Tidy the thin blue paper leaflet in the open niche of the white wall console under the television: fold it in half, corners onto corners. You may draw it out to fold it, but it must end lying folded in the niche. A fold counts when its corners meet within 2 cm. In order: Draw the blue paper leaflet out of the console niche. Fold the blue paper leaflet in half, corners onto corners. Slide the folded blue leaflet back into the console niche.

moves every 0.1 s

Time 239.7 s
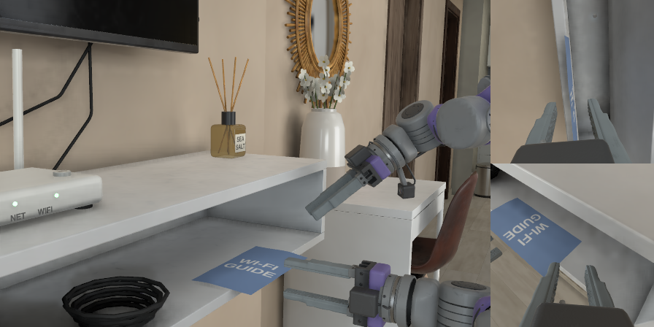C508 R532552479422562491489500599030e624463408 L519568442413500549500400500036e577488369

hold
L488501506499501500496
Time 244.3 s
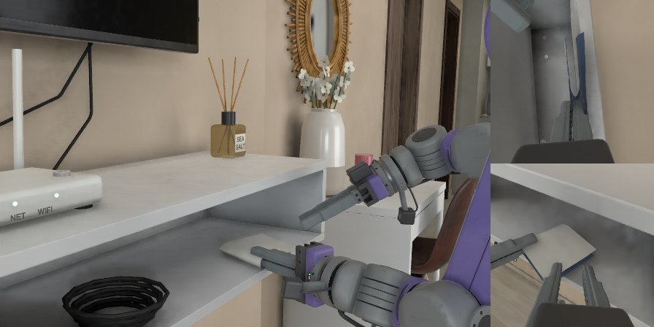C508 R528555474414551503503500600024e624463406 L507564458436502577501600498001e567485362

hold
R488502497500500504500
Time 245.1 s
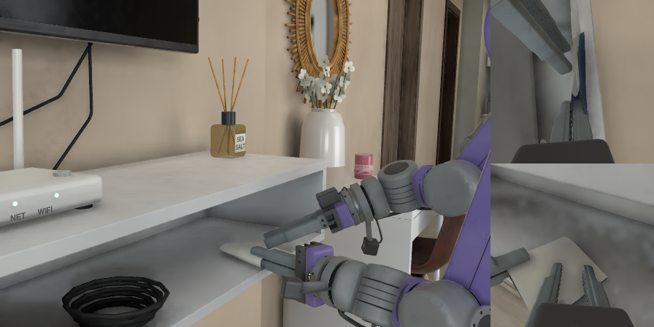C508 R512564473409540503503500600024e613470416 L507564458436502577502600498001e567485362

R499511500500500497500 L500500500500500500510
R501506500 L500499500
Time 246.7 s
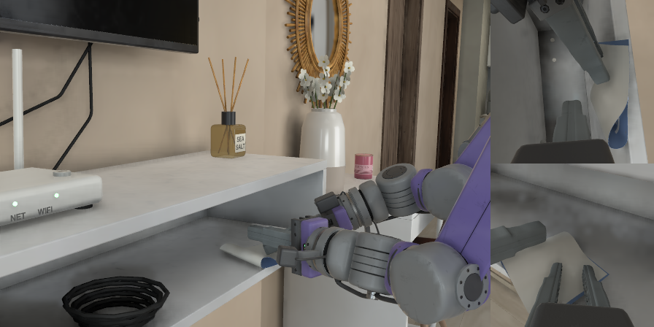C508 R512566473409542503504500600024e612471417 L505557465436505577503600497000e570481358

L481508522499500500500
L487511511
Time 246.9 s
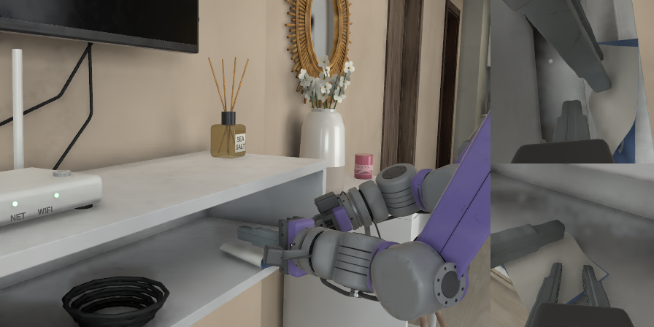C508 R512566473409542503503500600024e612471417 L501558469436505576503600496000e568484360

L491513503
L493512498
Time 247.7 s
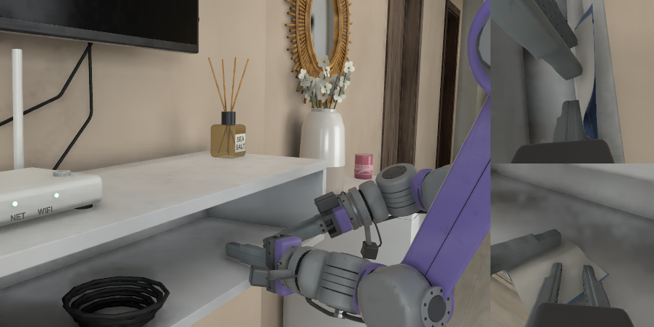C508 R512566473409542503503500600024e612471417 L497565467436505576503600496000e564489363

L500501500
L500495499
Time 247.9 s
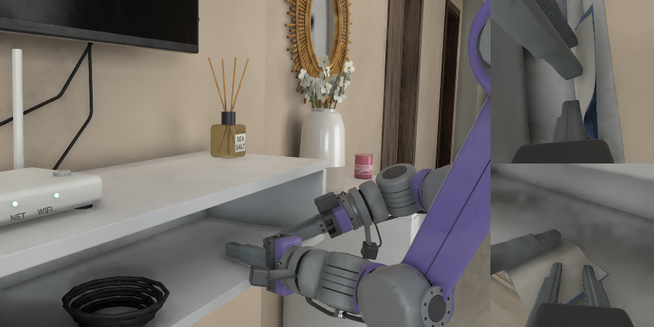C508 R512566473409542503503500600024e612471417 L497564467436505577503600496000e564489363

L500487495
L505483483
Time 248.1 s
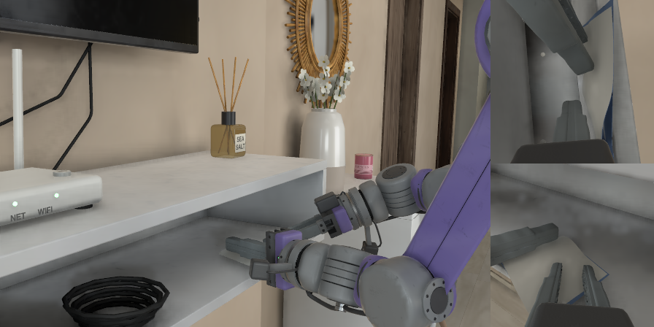C508 R512566473409542503503500600024e612471417 L498561465436505577503600496000e565486361

R498503501 L511483469
R492503505500499499500 L516487459501500500500
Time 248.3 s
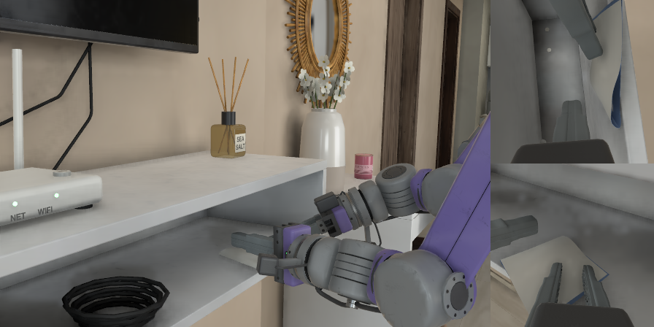C508 R512566473409542503503500600024e612471417 L501557457436505577503600496000e567482357

R483503510500497499500 L518492454502500499500
R473503516500496499500 L517496454502500498500
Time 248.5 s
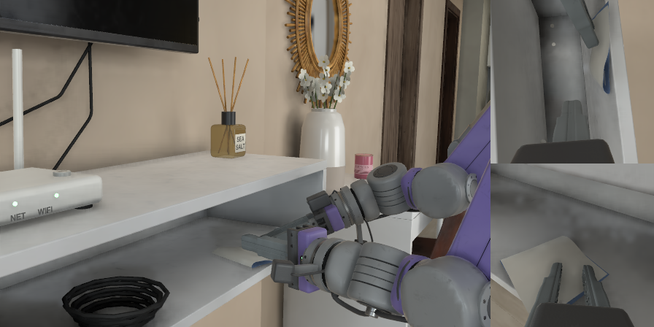C508 R508566475409542500501501600024e611472419 L505556447436505577504600498000e568477352

R467503519500495499500 L516498458503500498500
R470503517501495499500 L512498466503500497500
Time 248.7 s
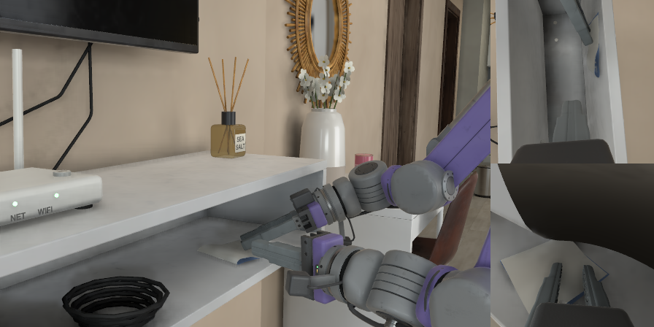C508 R501566479409542497497501600024e607476422 L508555438436504577506600500000e569474349

R477502513501496500500 L508498475503499496500
R488495507500499504500 L505498481504499496500
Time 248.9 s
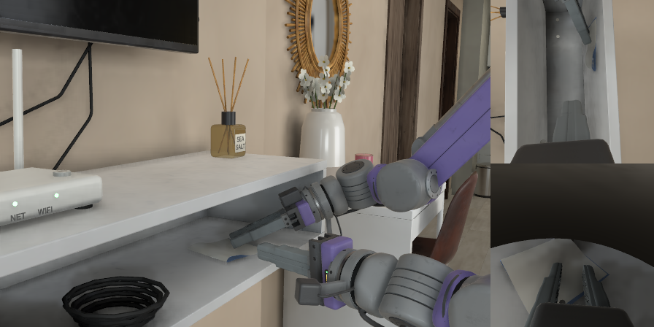C508 R497565482409541495494500600024e605478424 L510555433436504576509600502000e570473346

R497489503500500507500 L503499486504500497500
R501490501500500505500 L501499492502500498500
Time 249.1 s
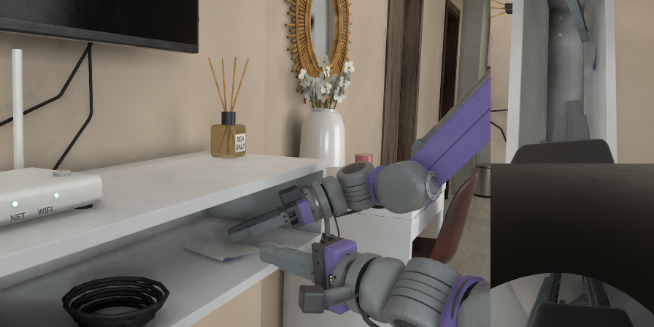C508 R497563482407536495495500600024e605479425 L510555431436503577511599505000e570472345

R501496500500500502500
hold
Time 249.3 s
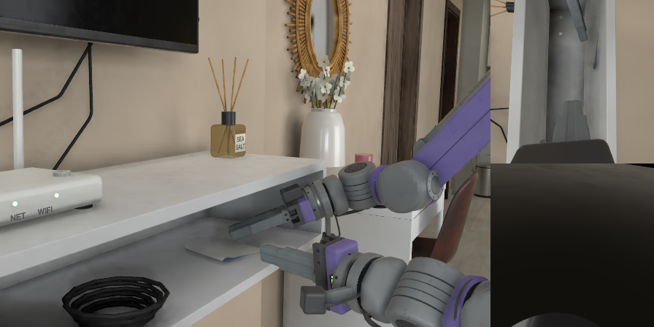C508 R497562482406535495495500600024e605479425 L510555430436504577512599505000e570472345

hold
hold
R500500500
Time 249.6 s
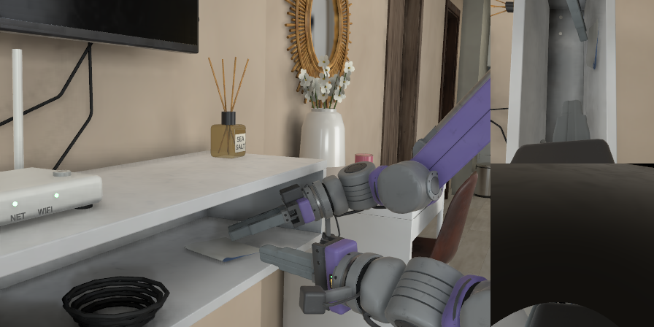C508 R497562482406535495495500600024e605479425 L510555430436504577512599505000e570472345

R510496501 L499499499501500499521
R527490502500501501500 L498498496502500498500
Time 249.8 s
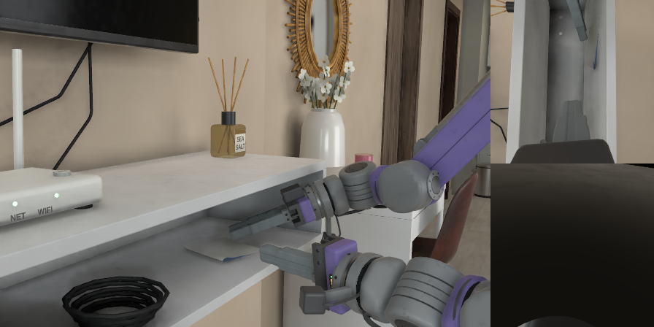C508 R498562482407535495495500600024e606478424 L510554430436504577512599506000e570472344

R542486502500502500516 L498497493503500496540
R548484501500503496500 L498496493504500495540
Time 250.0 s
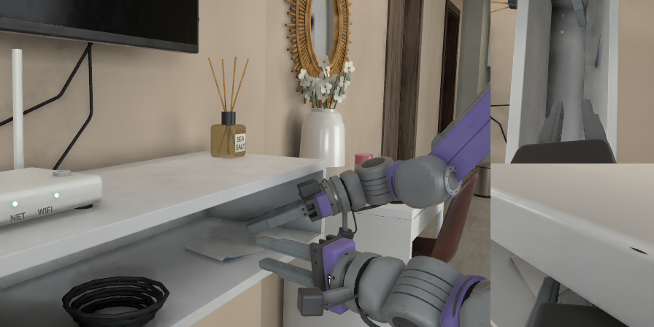C508 R507559483406535496496500600024e611474422 L509554429436504577515599508028e570471343

R549484499500504492535 L498496494504500495540
R551485499500505490500 L498496495504500495538
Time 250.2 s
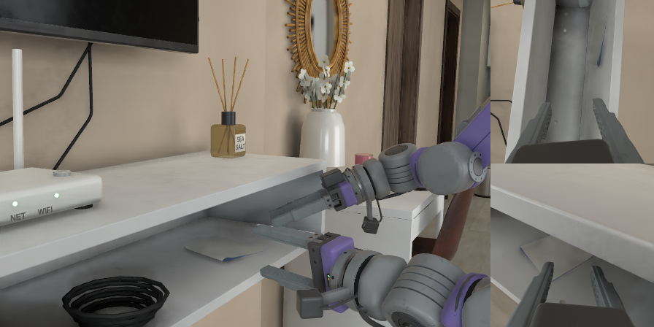C508 R518555482408540499499500600051e617469417 L509553428436504577519598511056e571470342

R554485498500506488529 L498495496505500495500
R556484498499506485500 L498495497505499495500
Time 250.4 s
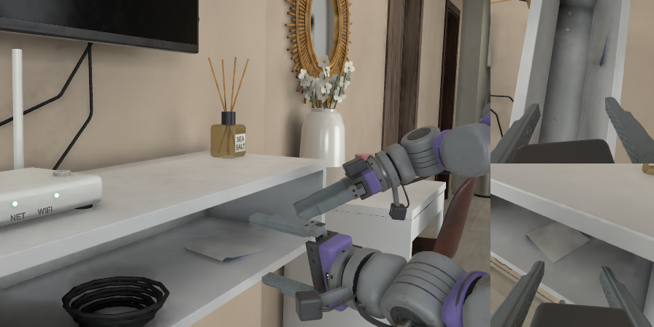C508 R530552482412548503504500600073e624464409 L508552427436504577522596514080e571470341

R544488497499505488500 L499496498504499496500
R521495499500503494500
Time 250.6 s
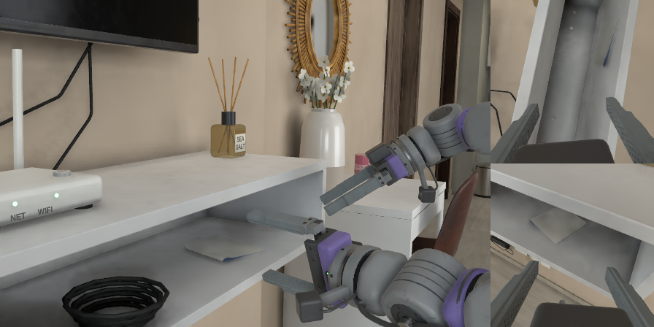C508 R540549481418556506508500600080e629460400 L508551426436503576525595517080e572469340

hold
hold
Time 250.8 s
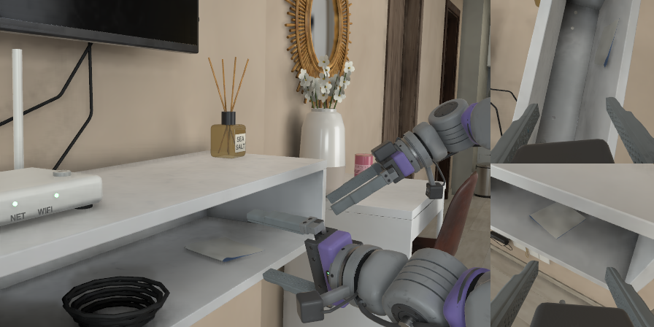C508 R541549481419558507508500600080e630460399 L508551426436503576526595518080e572469340

hold
hold
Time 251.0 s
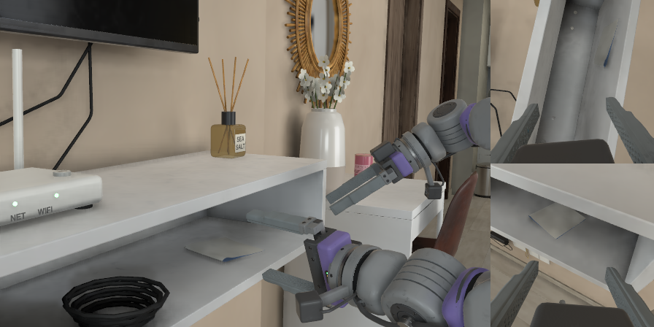C508 R541549481419558507508500600080e630460399 L508551426436503576526595518080e572469340

hold
R500500500
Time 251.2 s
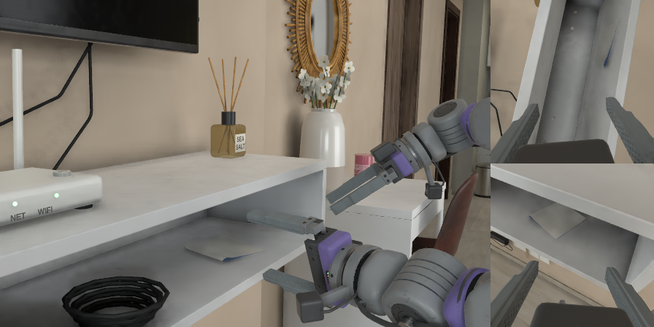C508 R541549481418558507508500600080e630460399 L508551426436503576526595518080e572469340

hold
hold
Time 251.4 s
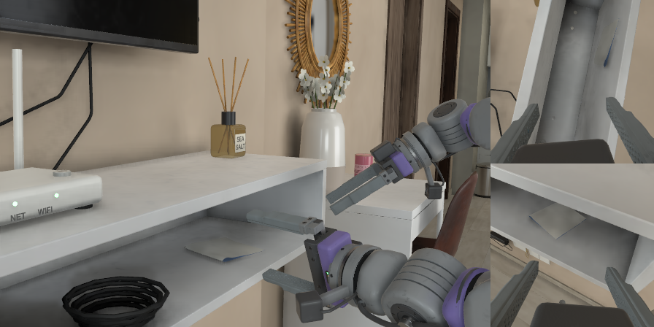C508 R541549481419558507508500600080e630460399 L508551426436503576526595518080e572469340

hold
hold
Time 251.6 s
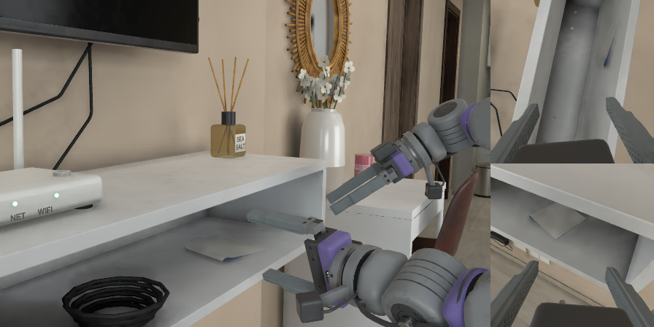C508 R541549481418558507508500600080e630460399 L508551426436503576526595518080e572469340

hold
hold
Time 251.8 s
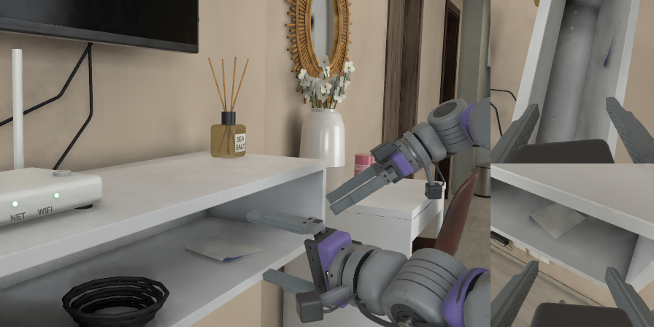C508 R541549481418558507508500600080e630460399 L508551426436503576526595518080e572469340

hold
hold
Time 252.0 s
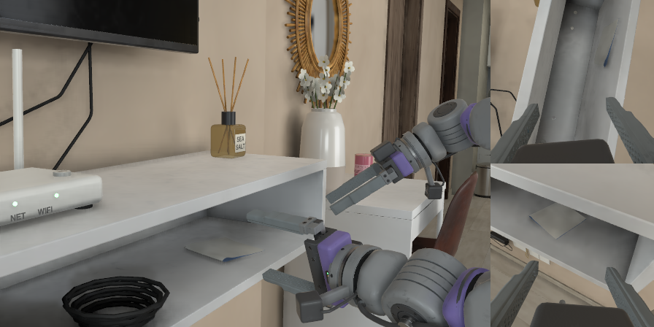C508 R541549481418558507508500600080e630460399 L508551426436503576526595518080e572469340

done
